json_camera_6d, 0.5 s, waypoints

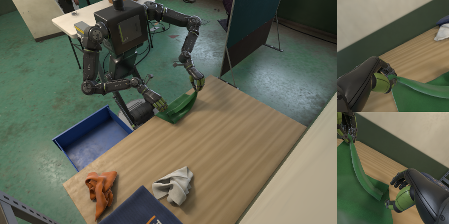R -35 -34 1311, 48 69 54, 59 20 -78, 44, tips 15 17 124, 21 76 125, 4 76 125, -13 77 121, -28 79 109. L 177 -142 1324, 10 90 41, -62 -27 73, 0, tips 15 -45 122, 20 -61 125, 4 -57 124, -12 -54 122, -28 -56 109. Base. Camera 1849, -5 -65 -76
{"right": {"position": [-0.035, -0.034, 1.311], "rotation": [0.649, -0.692, 0.316, 0.592, 0.199, -0.781], "gripper": 0.044, "thumb": [0.015, 0.017, 0.124], "index": [0.021, 0.076, 0.125], "middle": [0.004, 0.076, 0.125], "ring": [-0.013, 0.077, 0.121], "little": [-0.028, 0.079, 0.109]}, "left": {"position": [0.177, -0.142, 1.324], "rotation": [-0.775, 0.330, -0.539, -0.624, -0.269, 0.733], "gripper": 0.000, "thumb": [0.015, -0.045, 0.122], "index": [0.020, -0.061, 0.125], "middle": [0.004, -0.057, 0.124], "ring": [-0.012, -0.054, 0.122], "little": [-0.028, -0.056, 0.109]}, "base": [0.000, 0.000, 0.000]}

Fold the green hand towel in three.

{"right": {"position": [-0.036, -0.032, 1.309], "rotation": [0.649, -0.693, 0.315, 0.592, 0.199, -0.781], "gripper": 0.044, "thumb": [0.015, 0.018, 0.124], "index": [0.021, 0.076, 0.125], "middle": [0.004, 0.076, 0.125], "ring": [-0.013, 0.077, 0.121], "little": [-0.028, 0.079, 0.109]}, "left": {"position": [0.182, -0.139, 1.316], "rotation": [-0.775, 0.329, -0.540, -0.625, -0.273, 0.731], "gripper": 0.000, "thumb": [0.019, -0.069, 0.109], "index": [0.020, -0.042, 0.118], "middle": [0.004, -0.050, 0.121], "ring": [-0.012, -0.054, 0.122], "little": [-0.027, -0.057, 0.109]}, "base": [0.000, 0.000, 0.000]}
